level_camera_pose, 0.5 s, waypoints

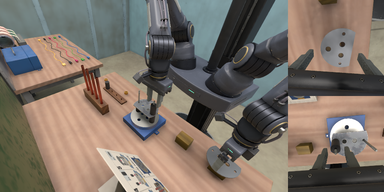R 61 373 416, 0 100 0, -69 0 73, 41. L 318 465 229, 0 100 0, 84 0 54, 110. Base. Camera 552, 3 64 77, 100 -5 0
R515593354500600500431500573041 L579616307500600500584500554110 B500500500

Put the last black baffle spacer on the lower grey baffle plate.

R499584372500600500431500573041 L580616307
